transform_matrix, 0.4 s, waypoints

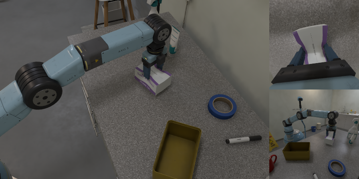R 680 740 91, 0 0 -100, 43 90 0, 64. Camera 897 36 868, -25 58 -77, 92 39 -1
matrix: -0.901 0.435 -0.003 0.680 0.435 0.901 0.000 0.740 0.002 -0.001 -1.000 0.091; gripper: 0.064

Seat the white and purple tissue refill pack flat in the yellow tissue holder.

matrix: -0.782 0.623 -0.003 0.717 0.623 0.782 0.002 0.683 0.004 -0.001 -1.000 0.151; gripper: 0.062
